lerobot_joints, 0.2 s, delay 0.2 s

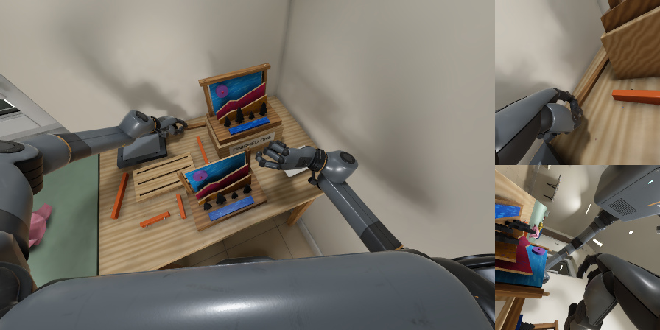R joints -11 33 -16 107 -47 59 12, 446 -81 217, 73 68 -8, -59 68 43, 30, tips 17 15 108, 27 78 109, 6 44 75, -13 40 67. L joints 61 54 -100 55 -29 13 129, 699 272 15, 6 -7 -100, -94 34 -8, 0, tips 35 -77 94, 30 -110 121, 6 -41 65, -13 -38 59. Torso joints 637. Base. Head -4 57. Camera 119 -6 638, 54 -4 -84, -8 -100 0
{"right_j1.pos": -11.2, "right_j2.pos": 32.9, "right_j3.pos": -16.1, "right_j4.pos": 107.5, "right_j5.pos": -46.7, "right_j6.pos": 58.8, "right_j7.pos": 12.2, "right_grip.pos": 31, "right_thumb_x.pos": 17.2, "right_thumb_y.pos": 14.7, "right_thumb_z.pos": 107.9, "right_index_x.pos": 26.9, "right_index_y.pos": 78.3, "right_index_z.pos": 109.1, "right_middle_x.pos": 5.6, "right_middle_y.pos": 43.6, "right_middle_z.pos": 74.7, "right_ring_x.pos": -13.1, "right_ring_y.pos": 40.1, "right_ring_z.pos": 66.8, "left_j1.pos": 61.3, "left_j2.pos": 53.6, "left_j3.pos": -99.7, "left_j4.pos": 54.6, "left_j5.pos": -28.5, "left_j6.pos": 13.3, "left_j7.pos": 128.6, "left_grip.pos": 0, "left_thumb_x.pos": 35.3, "left_thumb_y.pos": -77.1, "left_thumb_z.pos": 94.1, "left_index_x.pos": 29.5, "left_index_y.pos": -110.1, "left_index_z.pos": 120.6, "left_middle_x.pos": 5.6, "left_middle_y.pos": -40.6, "left_middle_z.pos": 64.8, "left_ring_x.pos": -13.0, "left_ring_y.pos": -37.7, "left_ring_z.pos": 59.2, "t1.pos": 637.0, "forward.pos": 0.0, "left.pos": 0.0, "turn_left.pos": 0.0, "pan.pos": -4.3, "tilt.pos": 57.5}

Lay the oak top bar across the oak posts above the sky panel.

{"right_j1.pos": -11.1, "right_j2.pos": 32.9, "right_j3.pos": -16.1, "right_j4.pos": 107.4, "right_j5.pos": -46.7, "right_j6.pos": 58.8, "right_j7.pos": 12.3, "right_grip.pos": 31, "right_thumb_x.pos": 17.3, "right_thumb_y.pos": 14.7, "right_thumb_z.pos": 107.8, "right_index_x.pos": 26.5, "right_index_y.pos": 77.9, "right_index_z.pos": 108.3, "right_middle_x.pos": 5.6, "right_middle_y.pos": 43.6, "right_middle_z.pos": 74.8, "right_ring_x.pos": -13.2, "right_ring_y.pos": 39.9, "right_ring_z.pos": 66.1, "left_j1.pos": 62.0, "left_j2.pos": 57.0, "left_j3.pos": -101.8, "left_j4.pos": 53.8, "left_j5.pos": -28.8, "left_j6.pos": 17.5, "left_j7.pos": 127.9, "left_grip.pos": 0, "left_thumb_x.pos": 35.0, "left_thumb_y.pos": -77.6, "left_thumb_z.pos": 93.5, "left_index_x.pos": 29.7, "left_index_y.pos": -107.0, "left_index_z.pos": 122.0, "left_middle_x.pos": 5.6, "left_middle_y.pos": -40.0, "left_middle_z.pos": 65.1, "left_ring_x.pos": -12.8, "left_ring_y.pos": -37.8, "left_ring_z.pos": 59.1, "t1.pos": 636.8, "forward.pos": 0.0, "left.pos": 0.0, "turn_left.pos": 0.0, "pan.pos": -4.3, "tilt.pos": 57.5}
